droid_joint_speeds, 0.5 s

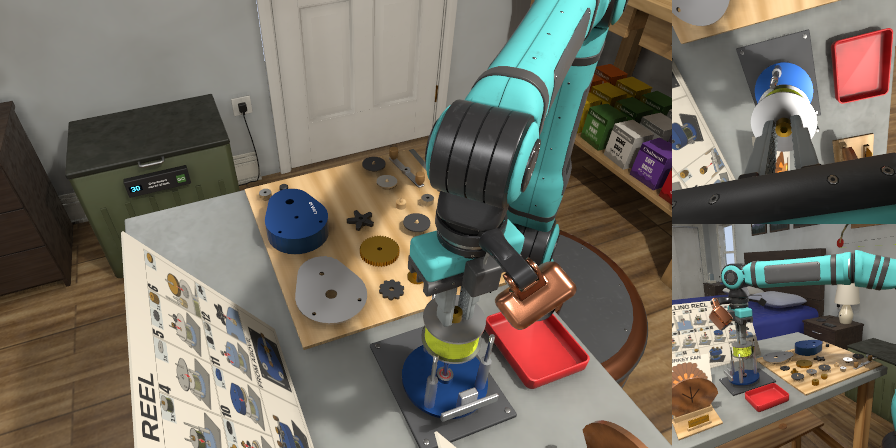R joints -40 -1 95 0 86 -50, 505 381 1019, 0 0 -100, -100 0 0, 17. Camera 750 708 1510, -22 -71 -66, -94 34 -4

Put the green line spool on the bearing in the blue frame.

[0.00, 0.01, 0.21, 0.00, -0.23, 0.00, 0.91]
